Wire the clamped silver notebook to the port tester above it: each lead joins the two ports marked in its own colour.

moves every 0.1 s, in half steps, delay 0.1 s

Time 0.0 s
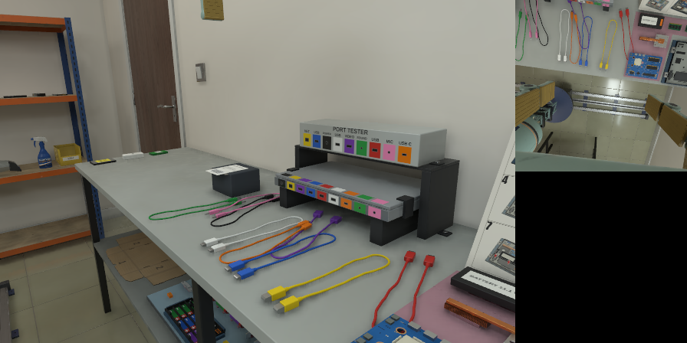C515 R501480374500600500559500419176e401334390

hold
R504500520
R506500550
R511500586
R513500612
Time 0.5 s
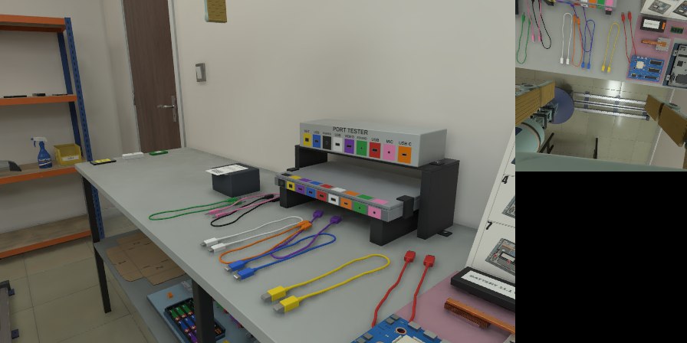C515 R502480388500600500559500419176e402334395

R517500627
R517500631
R515500631
R514500628
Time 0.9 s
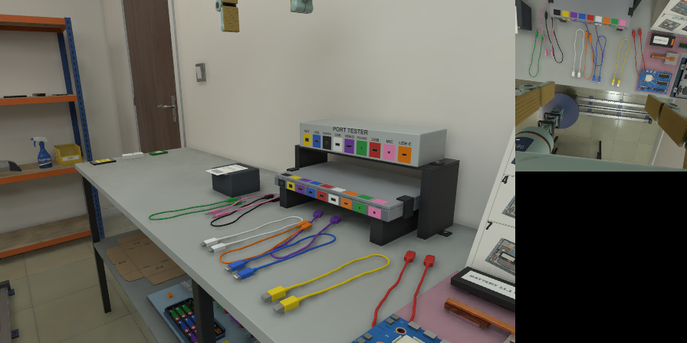C515 R506479416500600498559499419176e404335408

R514500610
R512502584
R507502548
R503500517
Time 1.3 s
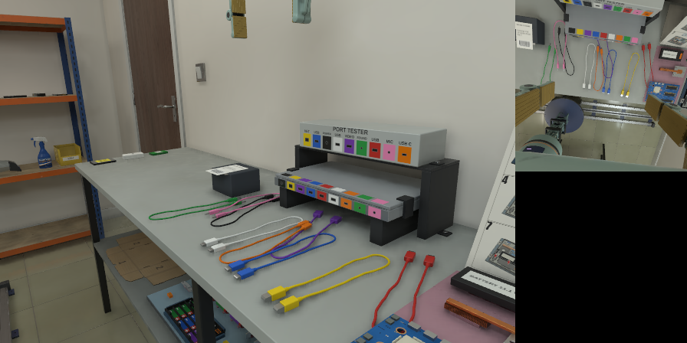C515 R508480432500600498559499419176e406337417

hold
hold
hold
R500502500
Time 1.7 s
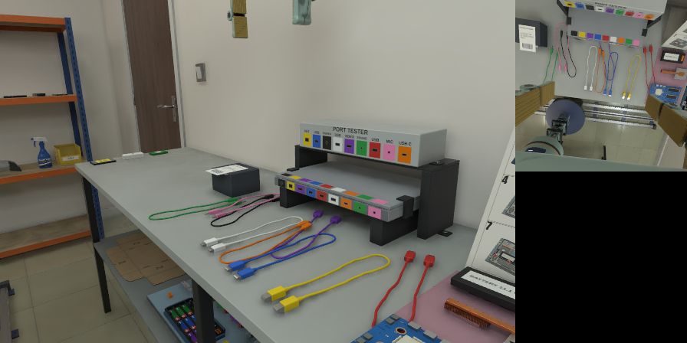C515 R508480432500600500559500419176e406337417

R500510500e500510500
R500522500e500524500
R500532500e498534499
R500540500e500540500
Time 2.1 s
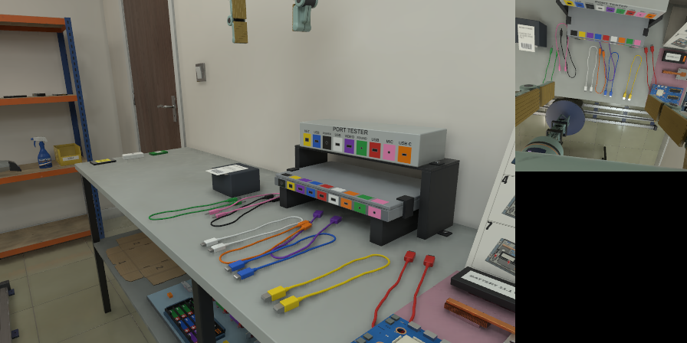C515 R508485432500600500559500419176e406341417

R500548500e503544499
R500554500e504546500
R500548500e502544501
R500542500e500542500
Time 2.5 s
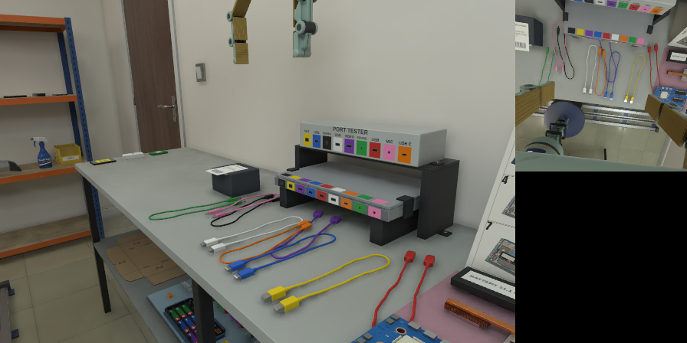C515 R508495432500600500559500419176e407351417

R500540500e500540500
R500542500e500540500
R500538500e500540500
R500538500e500540500
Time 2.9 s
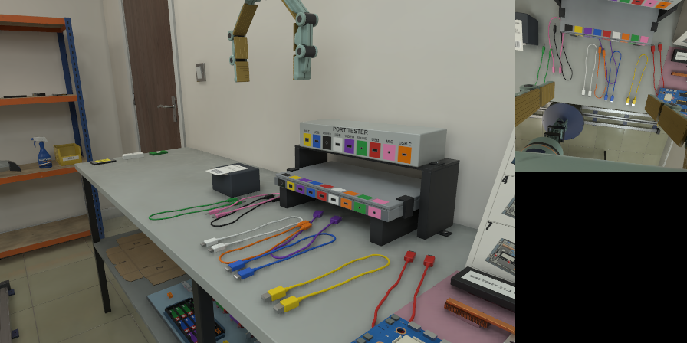C515 R508505432500600500559500419176e407360417

R500538500e500540500
R500540500e500540500
R500542500e500540500
R500540500e500540500
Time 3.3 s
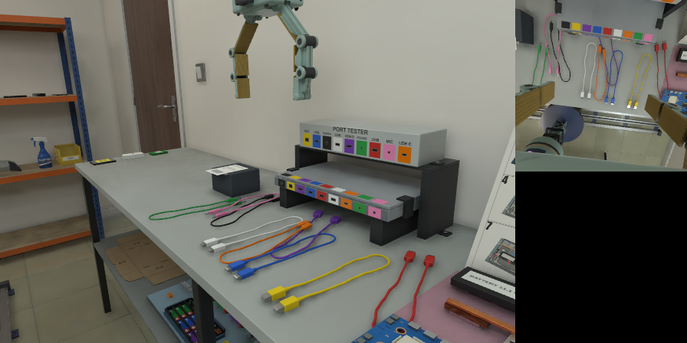C515 R508514432500600500559500419176e407369417

R500540500e500540500
R500536500e498540499
R500540500e500542500
R500542500e500542500
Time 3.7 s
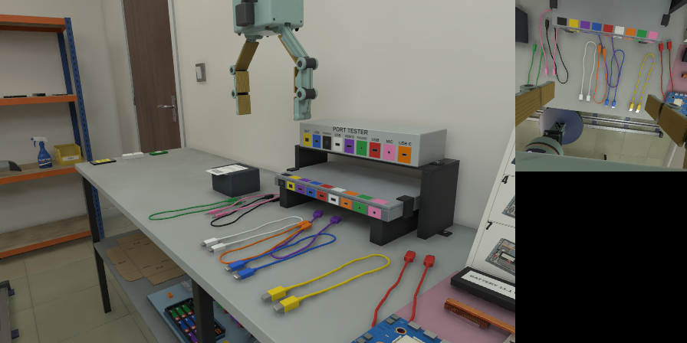C515 R508522432500600500559500419176e407378417

R502542501e500542500
R500536500e498540499
R500528500e494538499
R500518500e496526500
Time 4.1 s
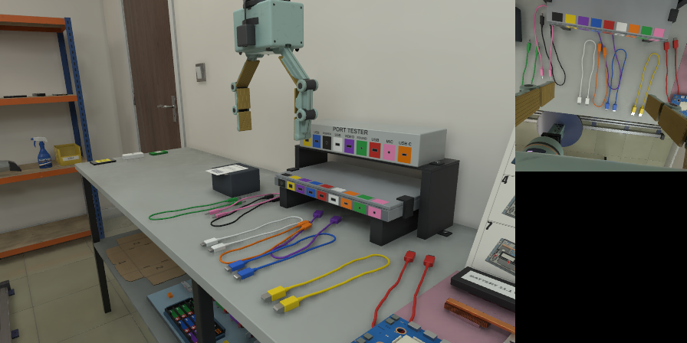C515 R508530432500600500559500419176e406387417

hold
hold
hold
hold
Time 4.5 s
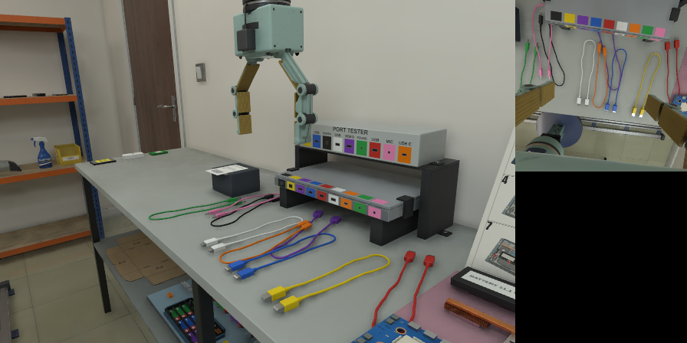C515 R508531432500600500559500419176e406388417

hold
R487514518500530500500
R474528534500562500500
R469530540500574500500
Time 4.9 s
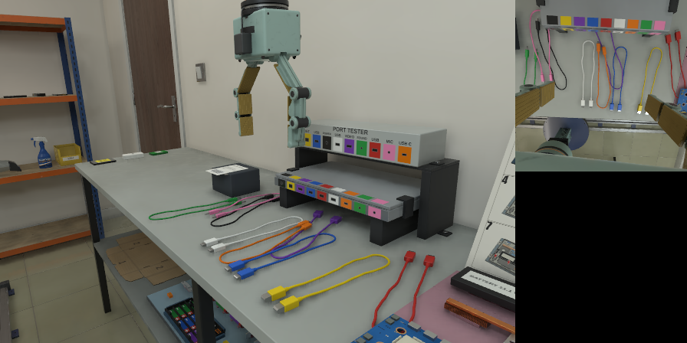C515 R505534436500600500539500408176e406388418

R471526535500574500460
R475524532500572500460
R475526532502572501460
R477524529502572501460
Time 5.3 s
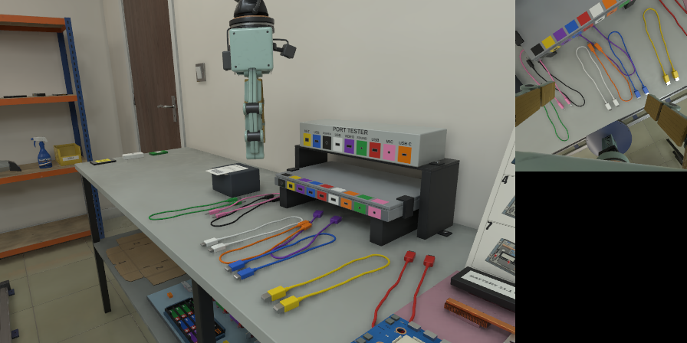C515 R499539443500600499483500401163e404387422

R477522529502572501460
R479522530500572500460
R477520529500572500460
R479520530502572501460
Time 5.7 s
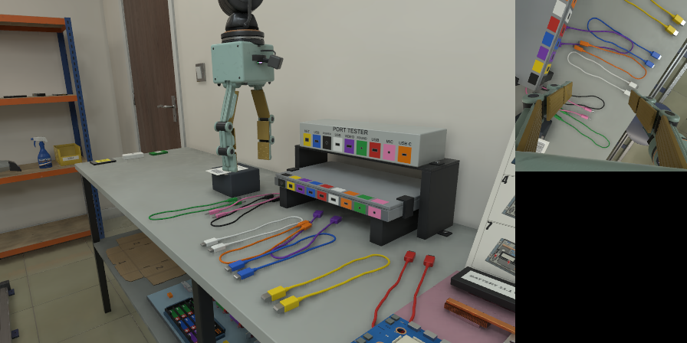C515 R494545451500600499428500431098e404387426

R478520527502572501460
R478522527502572501460
R479522530501572498460
R479522530500572500474
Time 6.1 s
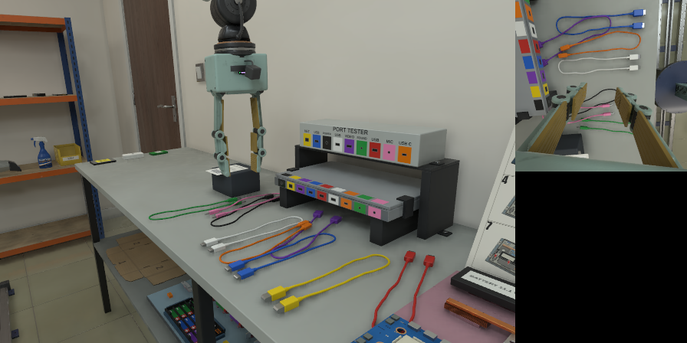C515 R489550457500600499402500479041e403388429

R477522529502572501500
R477522529502572501500
R476524530502572501500
R475524532500572500500
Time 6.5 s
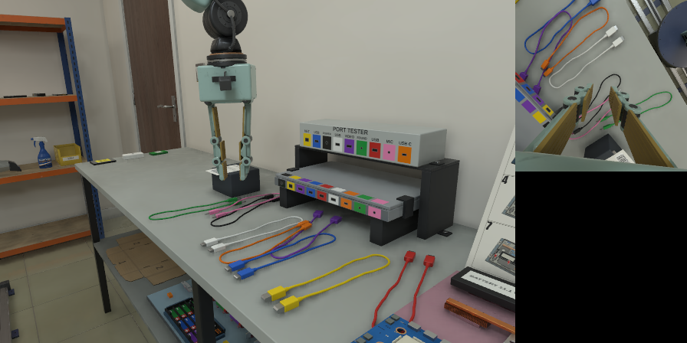C515 R484555463500600500406500535036e403389433

R473526536500572500500
R471528537502572501500
R474528534502558501500
R476522530502536501500
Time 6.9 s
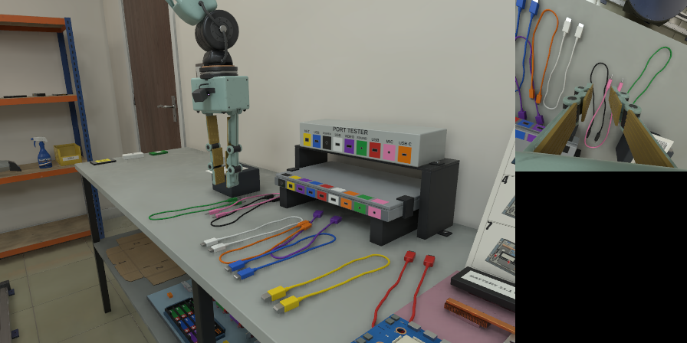C515 R478560471500600499433500574036e403390439

R483514521503518499500
hold
hold
hold
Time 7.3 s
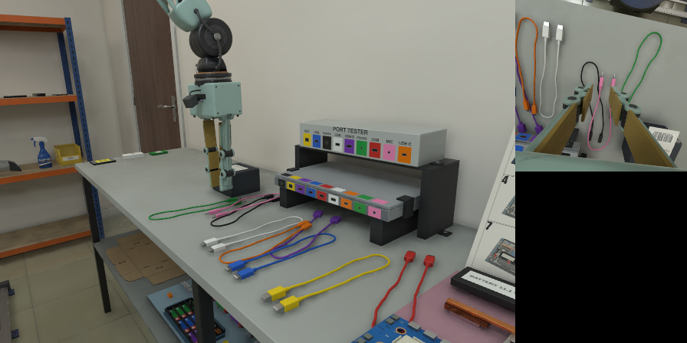C515 R476562473500600500436500577036e403390440

R502530501499500502481
R502560501
R504576502500500500500
R500566500
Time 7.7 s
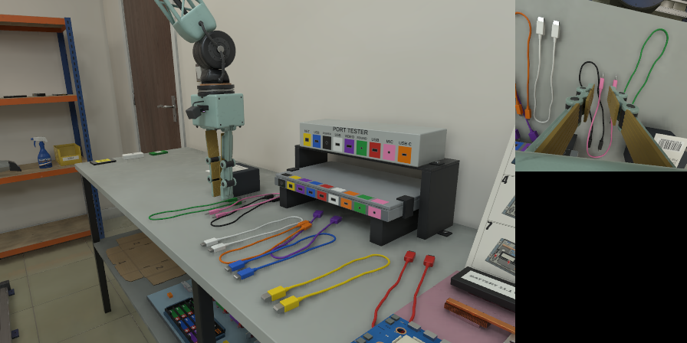C515 R476572473499600500437500577017e409395443

R500554500
R498536499
R498516499
hold
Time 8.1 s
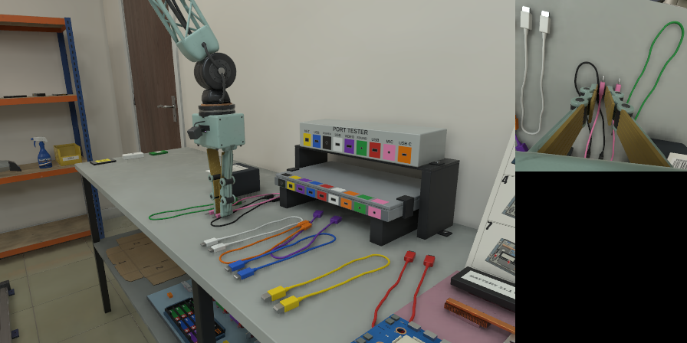C515 R476581473500600500437500577017e414400445

hold
R500500500500500500483
R500500500
hold
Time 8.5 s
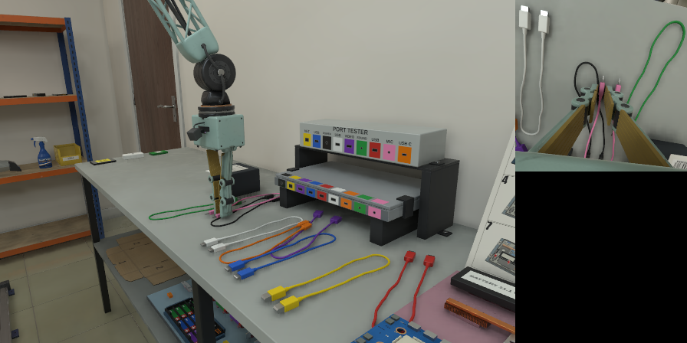C515 R476581473500600500437500577009e414400445

hold
hold
hold
R500470500
R503438499500494500500
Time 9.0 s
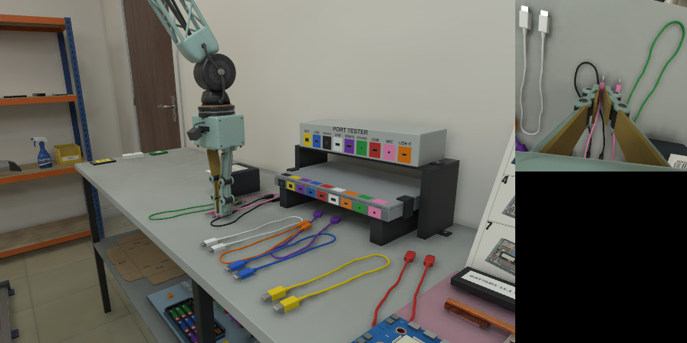C515 R476579473500600500437500577008e413398445

R512408490500468500500
R525406481499442502500
R539432466499430502500
R554470455499430502500
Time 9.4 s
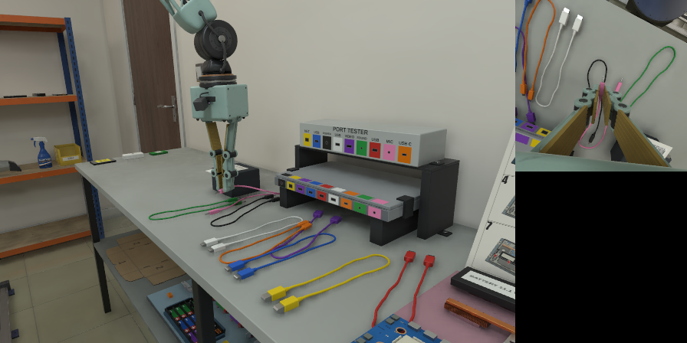C515 R481560469500600500413500549008e405391438

R563494451499432502500
R560498452498430499500
R557502453499430497500
R555502452499430497500
